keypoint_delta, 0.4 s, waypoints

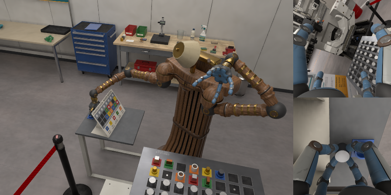R -472 1524 1667, 0 100 0, -54 0 84, 36, tips 0 -27 178, 28 0 178, 0 28 177, -27 0 177. L 397 690 1010, -58 28 -76, -73 22 64, 195, tips 0 110 179, 110 0 179, 0 -110 179, -110 0 179. Base. Camera 2346, 2 61 79, 100 -3 0

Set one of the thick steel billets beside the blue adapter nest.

R500499500503501496498501504t500497500i501500500m500501500r497500500 L500499499501499503500505501 B500500500
